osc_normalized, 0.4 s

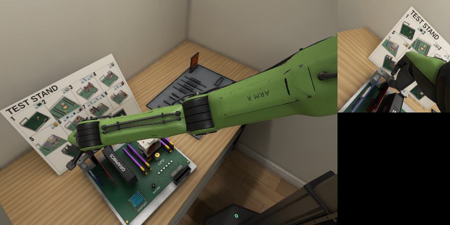R 522 -530 112, -4 -3 -100, 51 -86 1, 8, tips 14 30 124, 18 62 125, 6 45 69, -10 41 62. Base. Camera 390 -117 730, -25 -57 -78, -91 41 0

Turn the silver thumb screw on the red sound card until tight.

[0.000, 0.000, 0.000, 0.000, 0.000, 0.000, 1.00, -0.023, 0.063, -0.002, 0.027, -0.064, -0.006, 0.000, 0.000, 0.000, 0.000, 0.000, 0.000, 0.000, 0.000, 0.000]
